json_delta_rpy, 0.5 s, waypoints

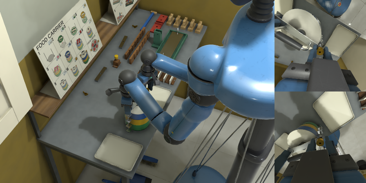R 466 -55 1001, 1 1 -100, -29 -96 -1, 34. L 470 104 999, 0 -1 -100, -42 91 -1, 25. Base. Camera -155 964 2315, 37 -56 -74, -83 -56 0

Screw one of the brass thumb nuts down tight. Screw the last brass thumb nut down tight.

{"right": {"position": {"x": -0.4, "y": -0.3, "z": -0.1}, "rotation": {"roll": 0.0, "pitch": 0.1, "yaw": 5.3}, "grip": 0.34}, "left": {"position": {"x": 0.8, "y": 0.8, "z": 0.3}, "rotation": {"roll": 0.1, "pitch": -0.1, "yaw": 5.3}, "grip": 0.43}, "base": {"forward": -0.2, "left": 0.2, "turn_left": 0.0}}
